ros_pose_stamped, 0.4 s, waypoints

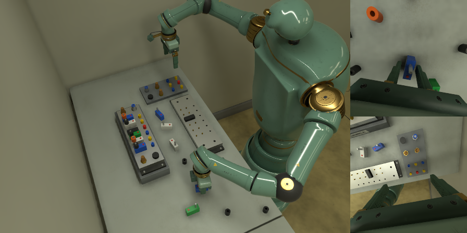R 463 -361 1032, 0 0 -100, 11 -99 0, 110. L 512 223 824, 0 0 -100, 12 99 0, 37. Camera 722 759 1920, -15 -64 -75, -96 28 -5
right_pose: {position: {x: 0.4626, y: -0.3611, z: 1.0323}, orientation: {x: 0.998, y: 0.057, z: 0.000, w: 0.000}}
right_gripper: {position: 0.1100}
left_pose: {position: {x: 0.5119, y: 0.2232, z: 0.8242}, orientation: {x: -0.060, y: -0.998, z: 0.000, w: 0.001}}
left_gripper: {position: 0.0375}

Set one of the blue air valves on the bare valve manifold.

right_pose: {position: {x: 0.4626, y: -0.3613, z: 1.0322}, orientation: {x: 0.998, y: 0.057, z: 0.000, w: 0.000}}
left_pose: {position: {x: 0.5128, y: 0.2231, z: 0.8220}, orientation: {x: -0.060, y: -0.998, z: 0.001, w: 0.001}}
left_gripper: {position: 0.0005}
